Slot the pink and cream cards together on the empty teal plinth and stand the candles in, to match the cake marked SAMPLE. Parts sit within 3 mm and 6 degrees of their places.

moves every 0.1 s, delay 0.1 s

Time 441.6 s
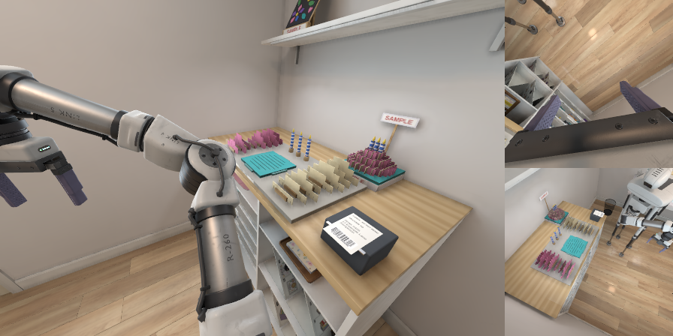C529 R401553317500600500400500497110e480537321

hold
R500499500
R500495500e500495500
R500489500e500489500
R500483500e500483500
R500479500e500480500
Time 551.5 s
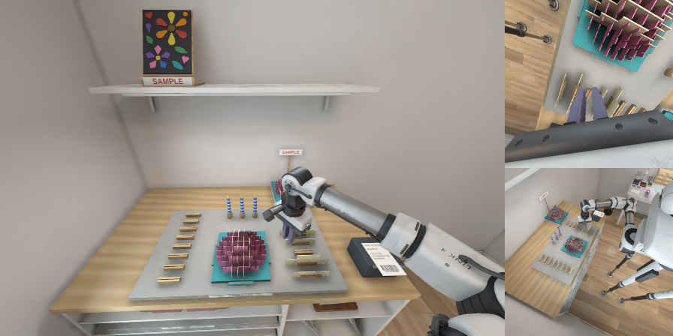C529 R535618345501600500445500584012e586563271

R541511493500533500500
R538518493500527500500
R530523494500519500500
R518522497500510500500
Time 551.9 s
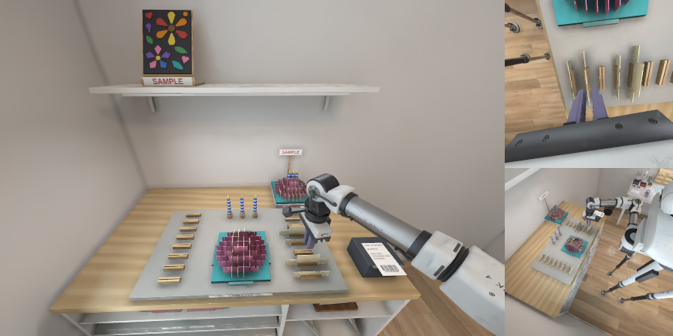C529 R552623341500600500489500599012e589564259

R508516499
R502509500
R500503500
hold
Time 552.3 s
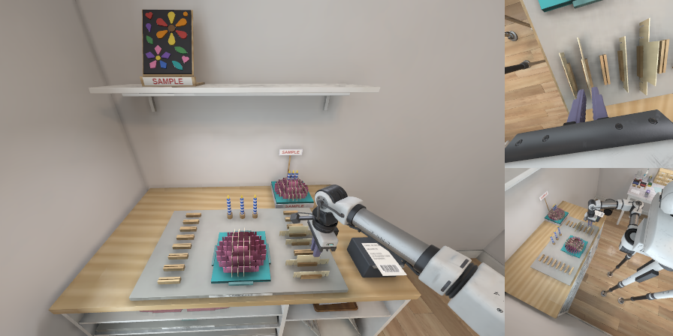C529 R557630340500600500498500600012e590568257

hold
hold
R504505501
R507509501
R506512501
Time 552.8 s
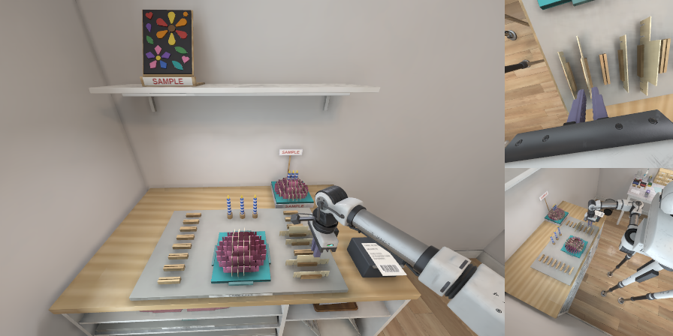C529 R558631341500600500498500600012e590568257

R502511500
R500507500
hold
hold
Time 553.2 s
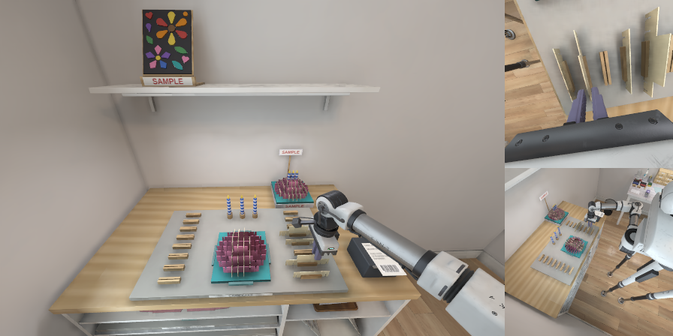C529 R559634341500600500497500600012e590570257

R500500500500500500488
hold
hold
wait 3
R500499500
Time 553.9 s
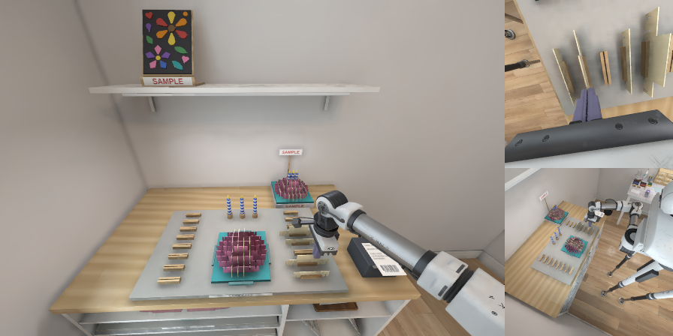C529 R559635341500600500497500600000e590570257

R500494500
R499486500
R497474500
R493464501500498500500
